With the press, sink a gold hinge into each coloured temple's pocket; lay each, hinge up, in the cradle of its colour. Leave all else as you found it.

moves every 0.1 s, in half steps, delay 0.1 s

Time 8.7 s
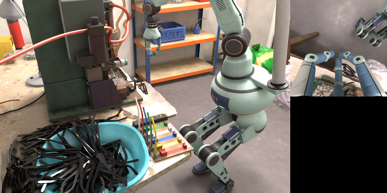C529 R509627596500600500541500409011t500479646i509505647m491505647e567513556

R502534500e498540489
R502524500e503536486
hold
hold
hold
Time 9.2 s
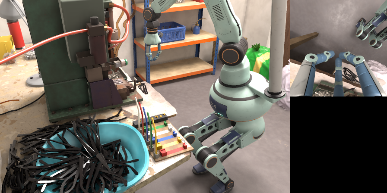C529 R509634596500600500541500409011t500479646i509505647m491505647e567523553

hold
hold
E500501
E497516
E492543
E486571
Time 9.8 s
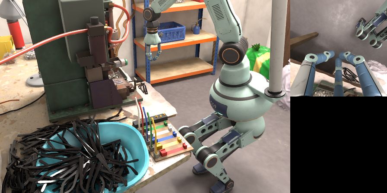C529 R509634596500600500541500409011t500479646i509505647m491505647e567523553

E484584
E486574
hold
hold
hold
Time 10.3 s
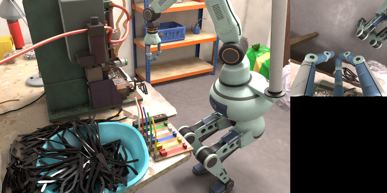C529 R509634596500600500541500409011t500479646i509505647m491505647e567523553

hold
hold
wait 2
R502496484500500502500
R505490462498500504500
R508480433497500508500
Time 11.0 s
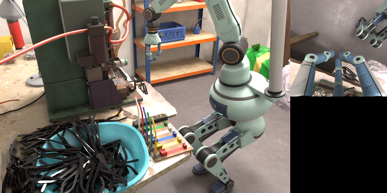C529 R509633593499600499541500409011t500479646i509505647m491505647e568522552

R509474408497500510500
R511470395497500512500
R511472391497500512500
R513476391499496510500
R516482387503490506500
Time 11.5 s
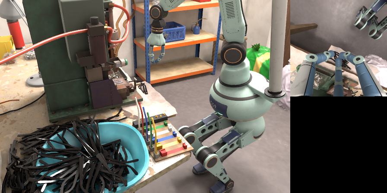C529 R512626568490599498541502409011t500479646i509505647m491505647e584517542

R516486385507488507500
R518490389509486505500
R518490387511486505500
R518492387511486505500
R516490385511484505500
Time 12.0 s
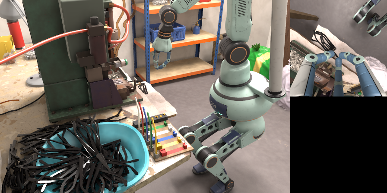C529 R517623537484598506551514415011t500479646i509505647m491505647e599514542

R516490387511484505500
R518492387511486505500
R518492385511486505500
R518492385511484505500
R518494385513482506500
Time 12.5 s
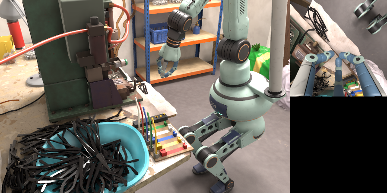C529 R521620507477596515561527425011t500479646i509505647m491505647e594514545

R518496385517480508500
R516500389521476509500
R516502387527470511500
R516504389529466514500
R516504389529466514500
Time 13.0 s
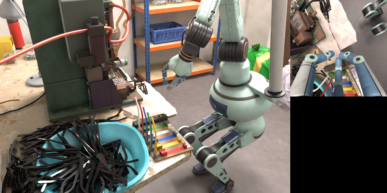C529 R526619477463589528572546449011t500479646i509505647m491505647e582519530

R515504393531466514500
R515506393531466514500
R517506391531464514500
R517506395531466514500
R515504393531466514500
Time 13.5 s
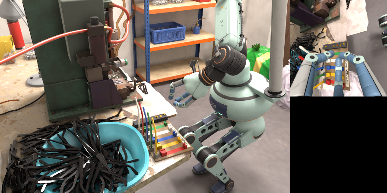C529 R529620448442573537575565490011t500479646i509505647m491505647e579531503

R513506395531464514500
R512506401532462516500
R506508420536458519500
R495512441542454519500
R485514462546448520500
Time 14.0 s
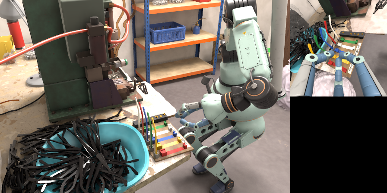C529 R532621422421552533561570537011t500479646i509505647m491505647e585548480

R479516473550444522500
R478514479550444522500
R478516479550444522500
R476516483550444522500
R476518485551442524500
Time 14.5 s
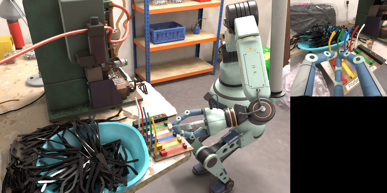C529 R526624414403524504515548586011t500479646i509505647m491505647e585552477

R475522491550444522500
R472526497548446522500
R470524500540454517500
R469522502533466514500
R476514501517480508500
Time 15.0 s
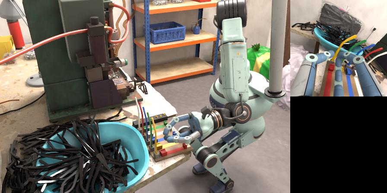C529 R518630411407512465466506594011t500479646i509505647m491505647e578550481

R484508496508492503500
R492500497502498500500
hold
hold
hold
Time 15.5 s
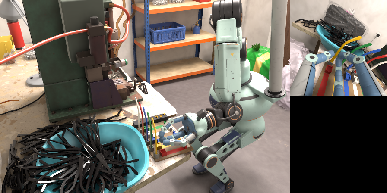C529 R515631411409512460460500592011t500479646i509505647m491505647e574550483

R492502499
R484504498
R480506500
R480504500
R482502496
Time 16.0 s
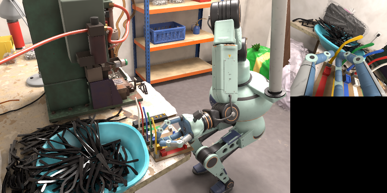C529 R512632411409512460460500592011t500479646i509505647m491505647e573551483

R485502494
R491502495
hold
R500500498
hold
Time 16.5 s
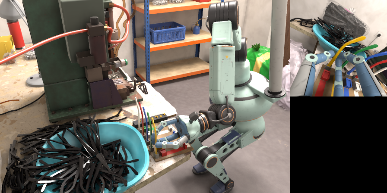C529 R509632410409512460460500592011t500479646i509505647m491505647e572552482

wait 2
Rt500502500
Rt500503500
hold
Rt500503500
hold
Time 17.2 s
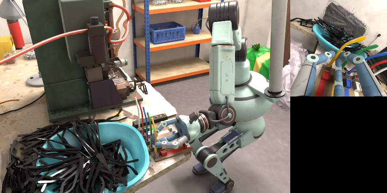C529 R509632410409512460460500592009t500481647i509505647m491505647e572553482

Rt500503500
hold
Rt500503500
hold
Rt500503500m499499500
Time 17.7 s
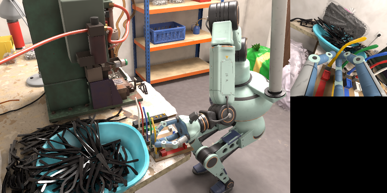C529 R509632410409512460460500592008t500483647i509505647m491505647e572553482

Rt500504499i501499499
hold
R500498500
R500488500
R500476500
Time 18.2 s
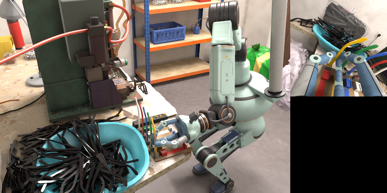C529 R509632410409512460460500592009t500484648i509506646m491506647e572552482

R500470500
R500472500
R500482500
R500494500
hold
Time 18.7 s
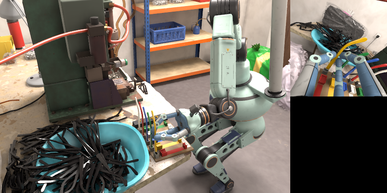C529 R509626410409512460460500592009t500484648i509506646m491506647e573548485

hold
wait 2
R506496501496502498500
R514492502491508495500
R528488505481520492500
R539488507469532486500
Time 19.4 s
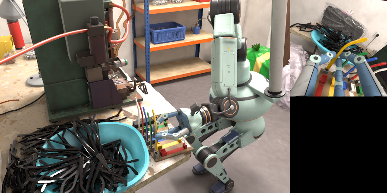C529 R511625410408513462462504593009t500484648i509506646m491506647e574548485

R541492509460544483500
R535496512456550480500
R525496511454552478500
R519498512452554478500
R516498514452554478500
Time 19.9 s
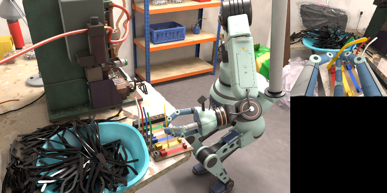C529 R520623414402520494503540591009t500484648i509506646m491506647e582550480

R516498514452554478500
R514496514452552478500
R512498514452552478500
R508500513454552478500
R506502513452554478500
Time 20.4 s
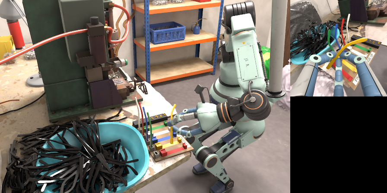C529 R524623418415545527552568551009t500484648i509506646m491506647e583553477

R503508512452554478500
R499512512452552478500
R497514512452552478500
R497514512452552478500
R497516512452552478500
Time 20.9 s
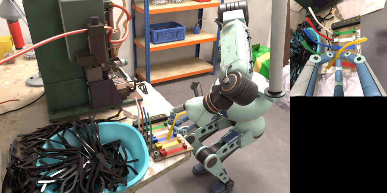C529 R526626422443574536576564487009t500484648i509506646m491506647e578552480

R496516514452552478500
R495516511452552478500
R495516509452552478500
R495520505454550478500
R494524499456548479500
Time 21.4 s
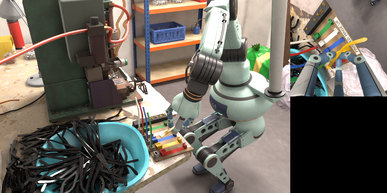C529 R526632424475595517564530429009t500484648i509506646m491506647e571545490

R495528495466536484500
R496528498475524489500
R498522498487512494500
R500516498
hold
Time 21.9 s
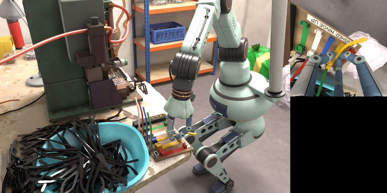C529 R525638423489599495541500409009t500484648i509506646m491506647e567541497

R500502500500500500500
hold
hold
R500506500506500501500
R500512498510500501500
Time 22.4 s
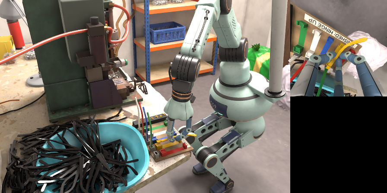C529 R525639423489599495541500409009t500484648i509506646m491506647e567541497

R500514496510500499500
R498512498507500495500
R498510500505500493500
R498508500503500492500
hold
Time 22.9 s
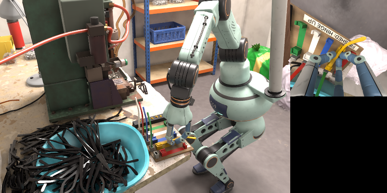C529 R525643422493600502541505409009t500484648i509506646m491506647e565546493

hold
hold
Rt500498500i499498500m501498499
Rm502497499
Rm502497498
Rt500498500i499498500m502497499
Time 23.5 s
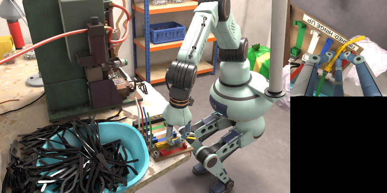C529 R525643422494600502541505409009t500482648i509505647m492505646e565547492

Rt500498500
R500500500t500498500m501497499
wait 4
R498498500
R498490498
R500480498502500500500
R502468498504496502500
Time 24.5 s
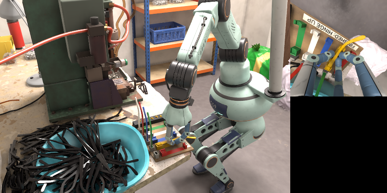C529 R525642422494600503541505409009t500480648i508504647m492504646e565547492

R504462500507488505500t500498500i500501500m499502501
R506462501517476510500
R506478501517478510500t500499499
hold
Rt500501499
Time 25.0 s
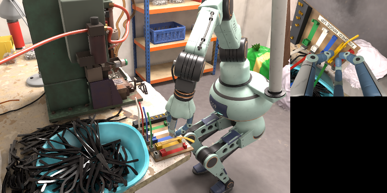C529 R526634422487599511552516416011t500478648i508504647m492504647e568546491

R500500500500500500500
R502494500504494502500
R504488502511484507500
R506482503522468515500
R508480501536454523500
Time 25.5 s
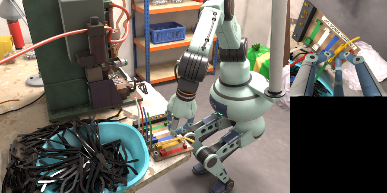C529 R526633423484598514556521420011t500479647i508505647m492505647e569546490

R508480501543446525500
R504484499547442526500
R500486498549444524500
R498490498552446522500
R496490498552446522500
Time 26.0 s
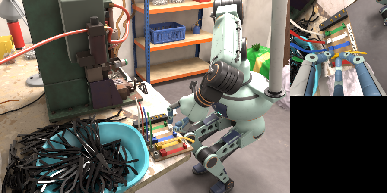C529 R526627423452581534576558470011t500479647i508505647m492505647e576550483

R496492498552446522500
R496494498550446522500
R494500497550446522500
R492504497552444522500
R490506497550446522500
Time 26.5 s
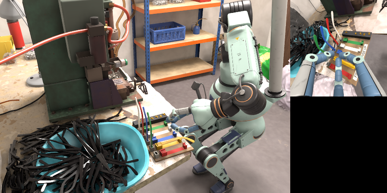C529 R524625423420551532560570539011t500479647i508505647m492505647e582552479

R490506497550446522500
R490508497550444522500
R488508499552444522500
R484508500550444522500
R478512501550444522500
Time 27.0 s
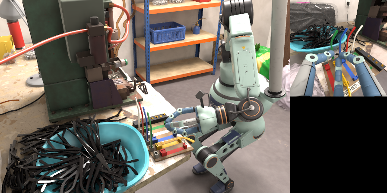C529 R521626421403523502512546588011t500479647i508505647m492505647e582549480

R471520503548446522500
R468524502542454517500
R464524502535464514500
R470516498521476509500
R478510495510488503500
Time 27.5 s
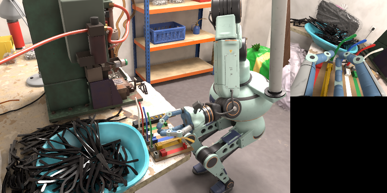C529 R513630420407512465465504594011t500479647i508505647m492505647e573548486

R488502497
hold
hold
R492500497
R484502496
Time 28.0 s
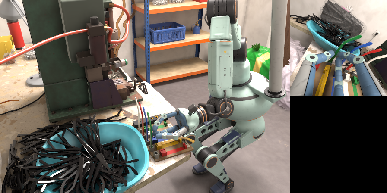C529 R510632420409513461460500592011t500479647i508505647m492505647e571548487

R480504496
R481502494
R489502493
R497502494
hold
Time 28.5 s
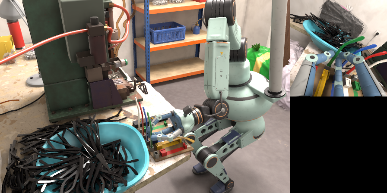C529 R506632418409513461460500592011t500479647i508505647m492505647e569550486

hold
hold
Rt500503500
hold
hold
Rt500503500
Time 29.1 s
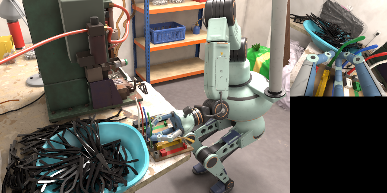C529 R506632418409513461460500592009t500481647i508505647m492505647e569550486

hold
Rt500503500
hold
Rt500503500i501500500
hold
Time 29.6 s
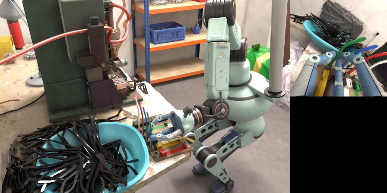C529 R506632418409513461460500592008t500483647i508505647m491505647e569550486

Rt500503499i501499499m500498499
Rt500503499
Ri501497499m499497499
R500498500
R500486500
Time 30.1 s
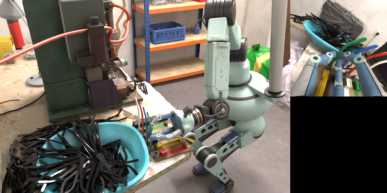C529 R506632418409513461460500592008t500484648i509506646m491505646e569550486

R500476500
R500470500
R500470500
R500482500
hold
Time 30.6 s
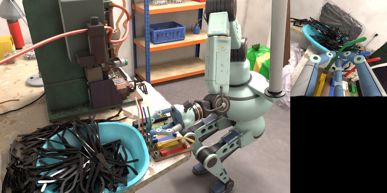C529 R506626418409513461460500592009t500483648i509505646m491505646e570546489

hold
hold
hold
hold
R506496501496502500500
R514492504490508497500
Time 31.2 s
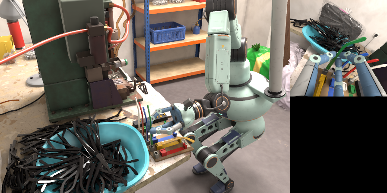C529 R506626418409512461461500592009t500483648i509505646m491505646e571545490

R528490505481520492500
R537488511469534488500
R538492517460544483500
R530496522456548480500
R519498527454552480500
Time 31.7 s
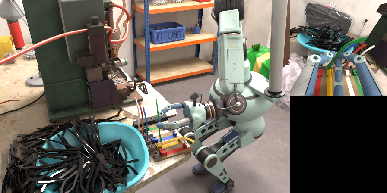C529 R514623422403515483488528595009t500483648i509505646m491505646e577545486

R511498528452554478500
R508498529452552478500
R508496529452552478500
R506496531450554478500
R505498529452552480500
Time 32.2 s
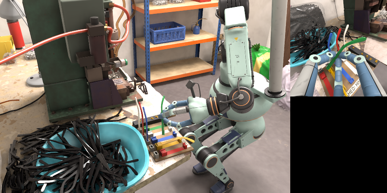C529 R517623430409536519539563567009t500483648i509505646m491505646e580545485

R504500531452554478500
R500502530454552478500
R496506530452552478500
R492512529452552478500
R488514529452552478500
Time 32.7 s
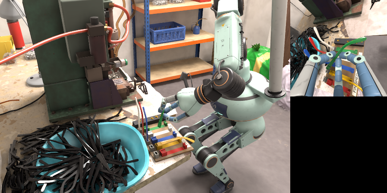C529 R518625439434566536572569506009t500483648i509505646m491505646e577542490

R488514529452550478500
R488514531450552478500
R488514531452552478500
R489516527452552478500
R489518523452552478500
